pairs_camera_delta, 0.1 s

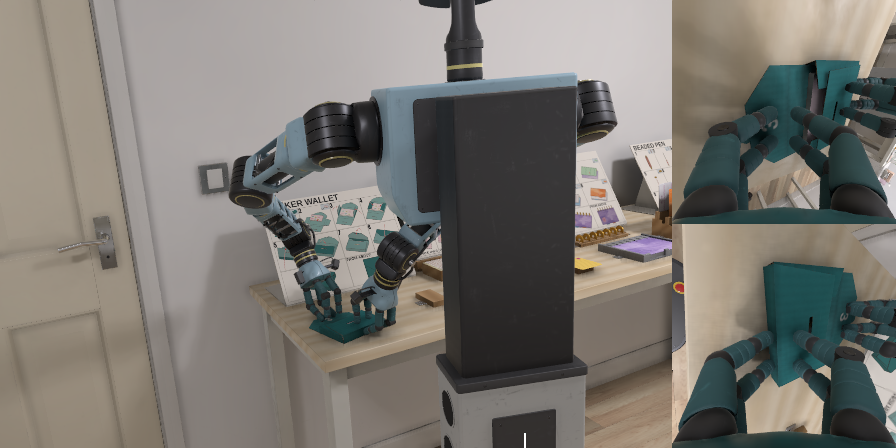R 77 231 1320, -25 78 58, -59 -60 55, 19, tips 18 -18 131, 19 17 131, -19 18 131, -19 -18 131. L -16 222 1406, 41 88 -23, 49 -42 -76, 13, tips 19 14 131, 19 -14 131, -19 -14 132, -19 14 131. Base. Camera 1350, -8 -97 -22

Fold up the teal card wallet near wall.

R: position x=-1 y=+1 z=+2 rotation rx=+0.1 ry=+0.0 rz=+0.1 grip=-1 thumb thumb_x=+0 thumb_y=+0 thumb_z=+1 index index_x=+0 index_y=+0 index_z=+0 middle middle_x=+0 middle_y=-1 middle_z=+0 ring ring_x=+0 ring_y=+1 ring_z=+0 | L: position x=+1 y=+5 z=-1 rotation rx=-0.3 ry=-0.1 rz=-0.1 grip=+7 thumb thumb_x=+0 thumb_y=+0 thumb_z=+0 index index_x=+0 index_y=-8 index_z=+2 middle middle_x=+0 middle_y=-8 middle_z=+1 ring ring_x=+0 ring_y=+0 ring_z=+0 | base forward=+0 left=+0 turn_left=+0.0
